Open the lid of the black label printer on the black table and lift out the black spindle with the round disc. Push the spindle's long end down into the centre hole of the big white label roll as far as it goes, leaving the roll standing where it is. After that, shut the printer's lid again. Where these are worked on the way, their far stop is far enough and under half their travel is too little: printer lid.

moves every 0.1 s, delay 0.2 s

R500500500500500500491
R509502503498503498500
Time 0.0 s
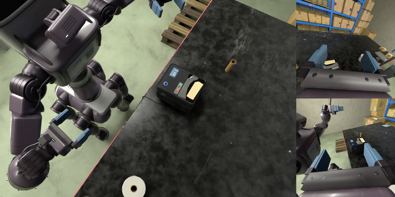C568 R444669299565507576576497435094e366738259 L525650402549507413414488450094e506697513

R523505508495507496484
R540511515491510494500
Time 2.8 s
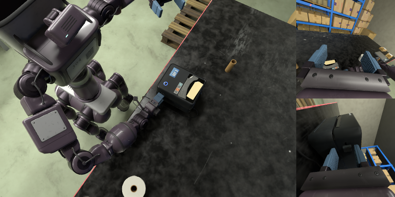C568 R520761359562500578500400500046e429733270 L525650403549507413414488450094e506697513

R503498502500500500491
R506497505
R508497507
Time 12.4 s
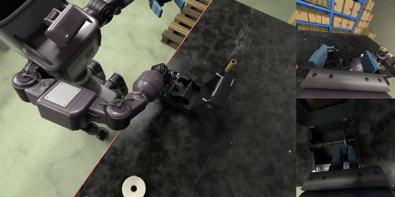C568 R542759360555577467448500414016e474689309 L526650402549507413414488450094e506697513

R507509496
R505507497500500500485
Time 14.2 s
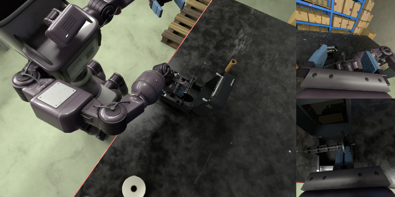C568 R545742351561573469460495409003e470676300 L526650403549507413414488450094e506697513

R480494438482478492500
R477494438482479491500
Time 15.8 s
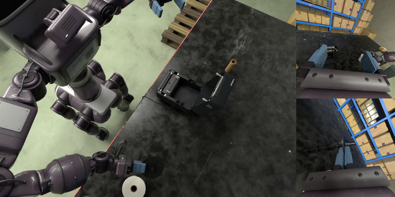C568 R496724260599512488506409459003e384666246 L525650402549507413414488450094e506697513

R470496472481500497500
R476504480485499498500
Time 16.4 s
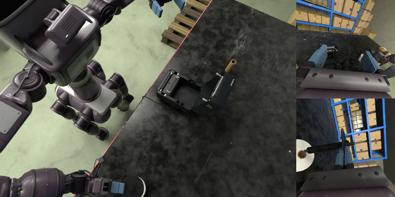C568 R477722242599500488500400498003e365666248 L526650402549507413414488450094e506697513

hold
hold
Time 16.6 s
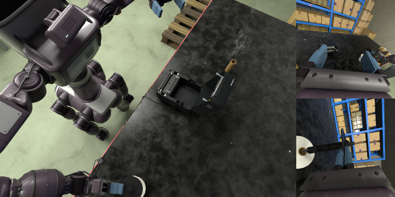C568 R477723242599500488500400500003e365666248 L525650402549507413414488450094e506697513

R500500500
hold
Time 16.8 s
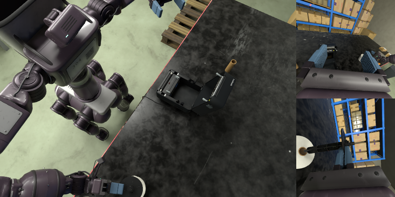C568 R477723242599500488500400500003e365667248 L525650402549507413414488450094e506697513

hold
R501506499
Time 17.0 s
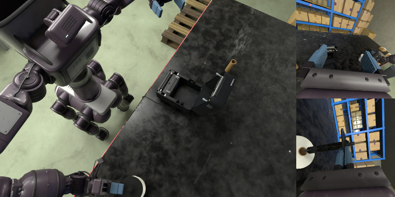C568 R477723242599500488500400500003e365667248 L525650403549507413414488450094e506697513

R502512498
R502516498
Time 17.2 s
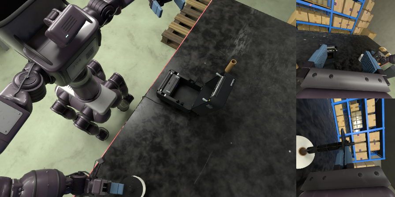C568 R477723242599500488500400500003e366667248 L525650402549507413414488450094e506697513

R501516499
R500515500
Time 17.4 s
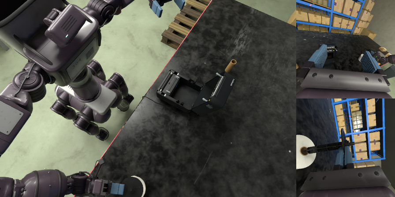C568 R477726242599500488500400500003e367668248 L525650403549507413414488450094e506697513

R500516500e511505497
R501523500e516509496
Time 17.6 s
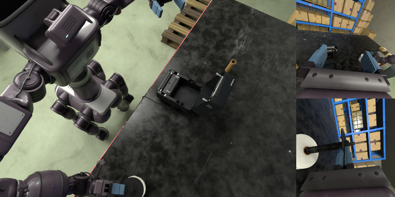C568 R478729241599500488500400500003e369669247 L525650402549507413414488450094e506697513

R501530500e518514496
R500534500e519518496
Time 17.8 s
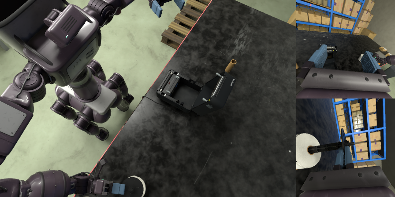C568 R478734241599500488500400500003e373671246 L525650402549507413414488450094e507697513

R499533501
R500532501
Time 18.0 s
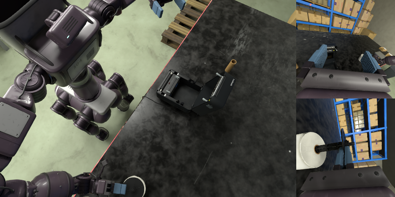C568 R478739241599500488500400500003e374673245 L526650402549507413414488450094e507697513

R502524499
R500515500
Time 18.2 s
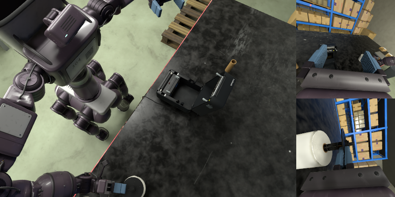C568 R477746242599500488500400500003e378676245 L525650403549507413414488450094e506697513

R499509501
R500506500
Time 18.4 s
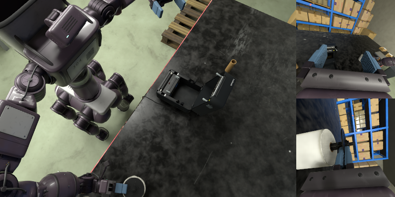C568 R478750241599500488500400500003e380680244 L526650402549507413414488450094e506697513

hold
hold
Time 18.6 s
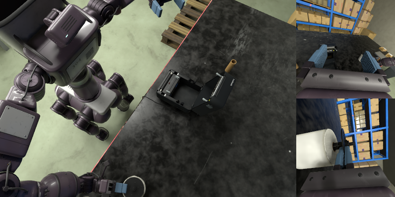C568 R478752242599500488500400500003e382681244 L525650403549507413414488450094e506697513

hold
R500501500
R500501500500500500520
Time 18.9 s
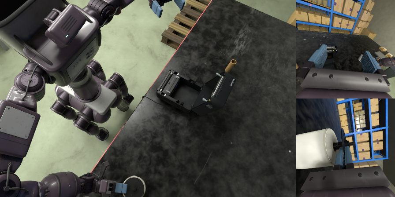C568 R478752241599500488500400500003e382682244 L525650403549507413414488450094e506697513

hold
hold
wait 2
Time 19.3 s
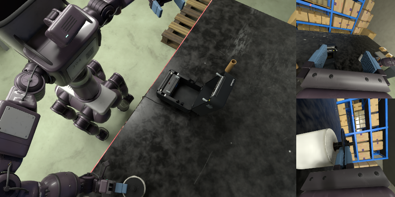C568 R478752242599500488500400500015e382682244 L525650402549507413414488450094e506697513

hold
R494500501
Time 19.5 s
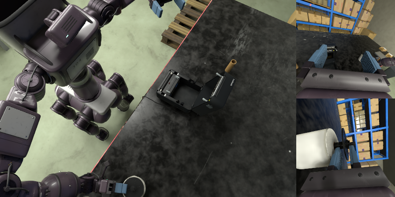C568 R478752241599500488500400500023e382682244 L526650402549507413414488450094e506697513

R484499502
R477496508502498500504
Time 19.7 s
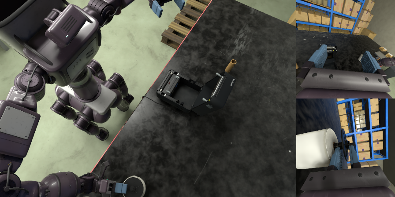C568 R478752242599500488500400500023e382682244 L525650402549507413414488450094e506697513

R478490518506493500500e481487503
R493486532512488500508e490487502
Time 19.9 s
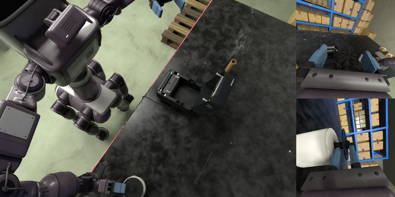C568 R475752242599500488500400500023e380681244 L526650402549507413414488450094e506697513

R514485546518483501500e505490500
R533489554522479504511e521496498
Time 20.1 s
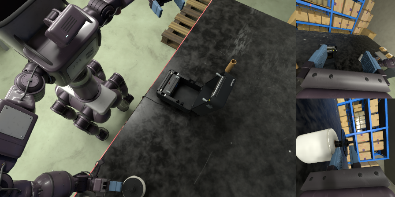C568 R470749246600501493500400494023e375677245 L525650402549507413414488450094e506696514

R546487555524478506500e534497499
R549486553523479507503e544497501
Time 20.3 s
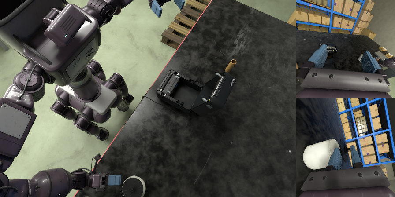C568 R472747254600501502502401485031e376677245 L525650403549507413414488450094e506697513

R551487551523480509500e550497503
R554490547523481511500e555497506
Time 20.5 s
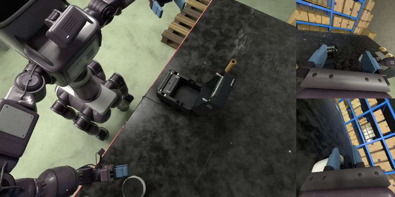C568 R481745264598503518509405469034e382676244 L526650402549507413414488450094e506697513

R556490544523481512500e559496510
R556487543522482513505e562494515
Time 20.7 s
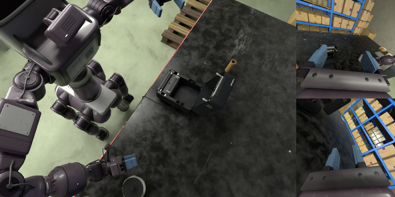C568 R493742277593505535522414454037e397676246 L525650403549507413414488450094e506697513

R556486542522483514500e564493520
R558486539523485515500e565494526
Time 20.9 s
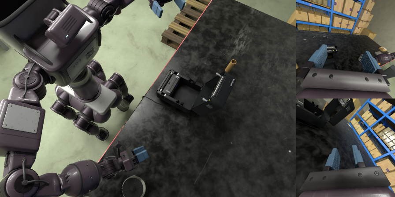C568 R502741283589506545532422447037e403675247 L526650402549507413414488450094e506697513

R559487537523486516500e565496532
R559485536523486516504e563500537
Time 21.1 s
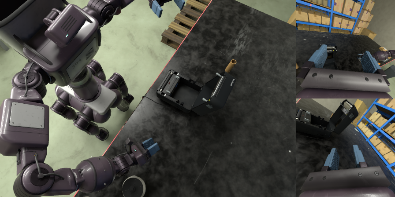C568 R513738292582506557546434441042e416674251 L525650403549507413414488450094e506697513

R559485535523487517500e560506540
R560486533524488517500e556513543
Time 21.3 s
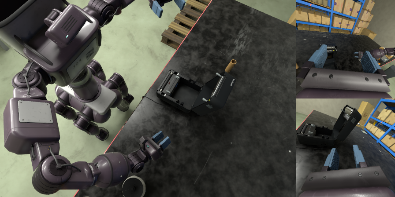C568 R525735299575505566559450437042e429673257 L526650402549507413414488450094e506697513

R560485531524490517500e552520546
R556484529523491516500
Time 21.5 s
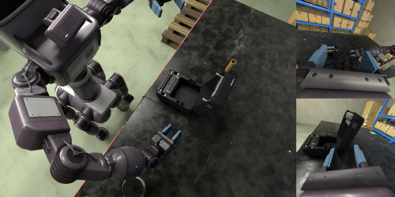C568 R537732306568502574570467437046e442674265 L525650403549507413414488450094e506697513

R551484525522493515500
R543489521519495513500
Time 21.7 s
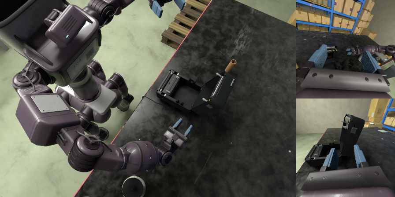C568 R549730312561498579578486439046e453677274 L526650402549507413414488450094e506697513

R535492517516496511500
R524493513512497507500
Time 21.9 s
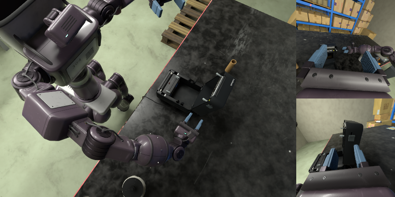C568 R560726318557492582582503443046e461683284 L525650403549507413414488450094e506697513

R515495510509499504500
R508498505506500502500
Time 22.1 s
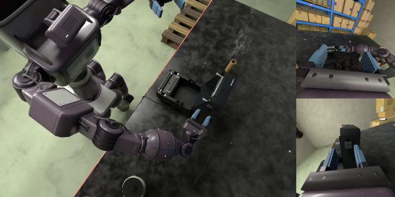C568 R567724322555488583583516447046e466689292 L526650402549507413414488450094e506697513

hold
R501500499
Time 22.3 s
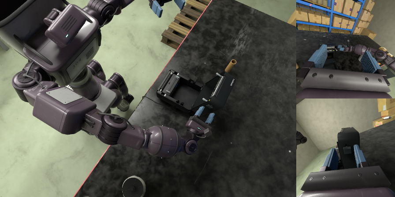C568 R571723325554485583584522450046e468693297 L525650403549507413414488450094e506697513

R500499499
hold
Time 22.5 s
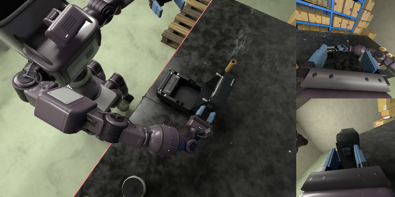C568 R572723325554483583584524451046e469695298 L526650402549507413414488450094e506697513

hold
hold
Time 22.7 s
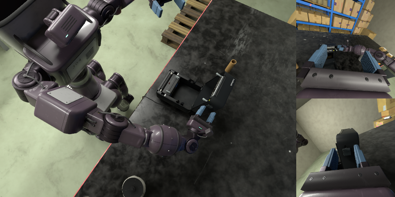C568 R572723325554483582583524450046e469695298 L525650403549507413414488450094e506697513

R500500499
R500500499
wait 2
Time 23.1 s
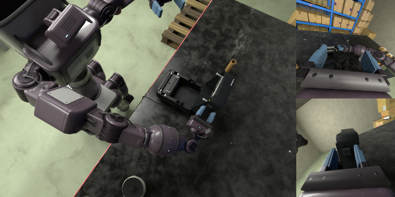C568 R572723325554483582583524450046e469695298 L525650402549507413414488450094e506697513

hold
R503499505500500500492
R506499509
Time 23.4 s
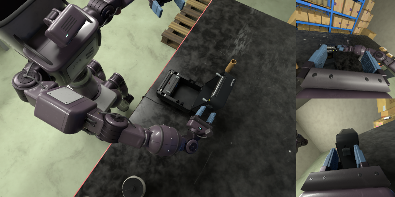C568 R572723325554483582583524450046e469695298 L525650402549507413414488450094e506697513

R507499511
R506499509
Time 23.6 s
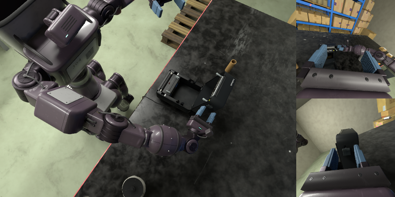C568 R572723325554483582583524450046e469695298 L525650402549507413414488450094e506697513

hold
hold
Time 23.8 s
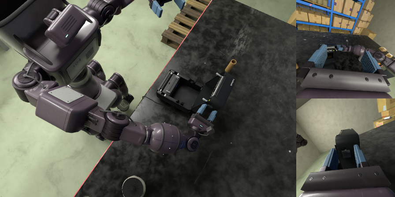C568 R574722328554483582583524450040e470696301 L526650403549507413414488450094e506697513

hold
R500500500500500500463
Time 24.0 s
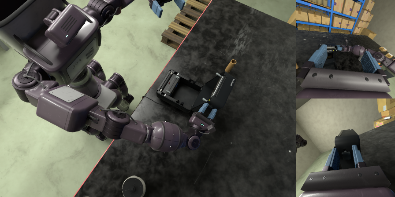C568 R574722329554483582583524450038e470697302 L525650402549507413414488450094e506697513

hold
hold
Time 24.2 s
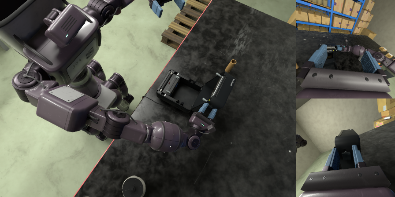C568 R574722329554483582583524450038e470697302 L525650402549507413414488450094e506697513

hold
R497499502499500498500
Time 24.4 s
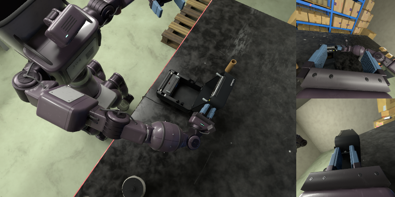C568 R574722329554483582583524450024e470697302 L525650402549507413414488450094e506697513

R492496506496500494500
R484493511493500490500
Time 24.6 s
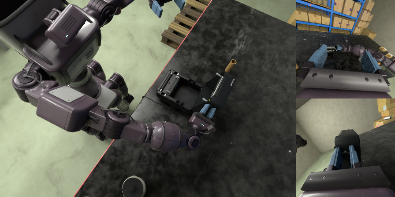C568 R574722329554483582583524450024e470697302 L525650402549507413414488450094e506697513

R477491515491500486500
R472492518490500483500
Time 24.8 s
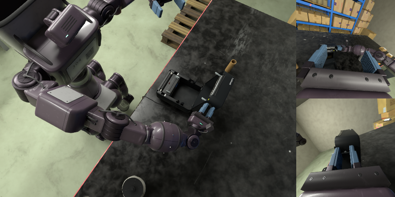C568 R571721331553483583585516449024e469691298 L525650402549507413414488450094e506697513

R471494519489499482500
R471496519489499482500
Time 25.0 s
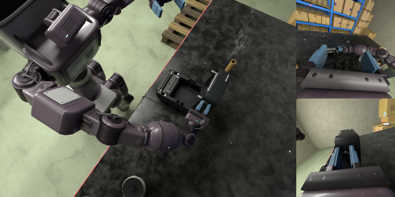C568 R567720333552483584585507448024e468688295 L525650402549507413414488450094e506697513

R471499519489499482500e491484486
R471502519490499482500
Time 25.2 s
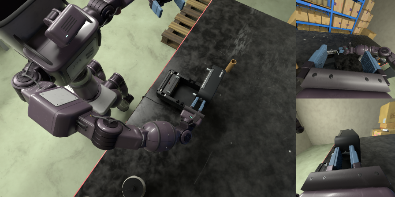C568 R561719337550483585585492448024e465683290 L525650402549507413414488450094e506697513

R472504519490499482500
R472507519490499482500
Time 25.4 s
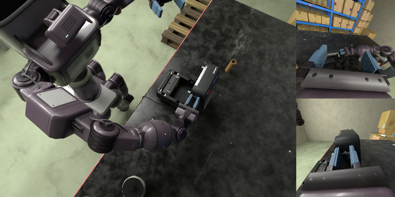C568 R554719341547484587583474450024e462679286 L525650402549507413414488450094e506697513

R472509518489499483500
R473511518489500483500
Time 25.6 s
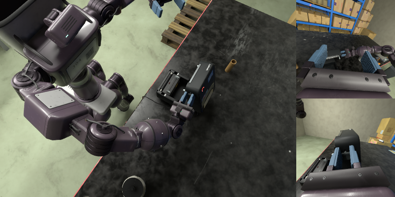C568 R550720344545484588580464452024e461678284 L525650402549507413414488450094e506697513

R474514517490500483500
R475517516490499482500
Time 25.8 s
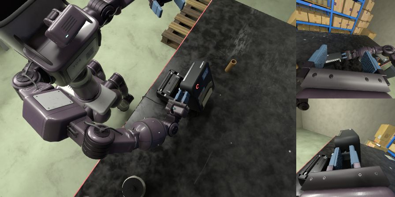C568 R544722347544485589575451455024e459678282 L525650402549507413414488450094e506697513

R476519516490499482500e497507496
R477520516489499483500e498508497
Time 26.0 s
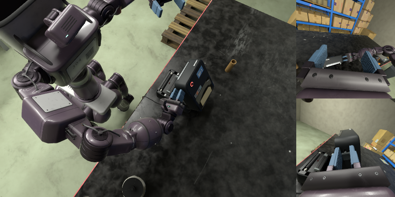C568 R539725350542486590568439459024e458679280 L525650402549507413414488450094e506697513

R478522515489499483500e498511497
R480524513490499483500e498516497
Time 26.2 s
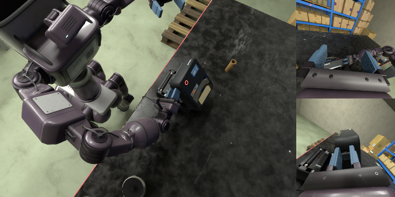C568 R533730354540488591557426465024e456681278 L525650402549507413414488450094e506697513

R482527512490500483500e498518498
R483527512490500483500
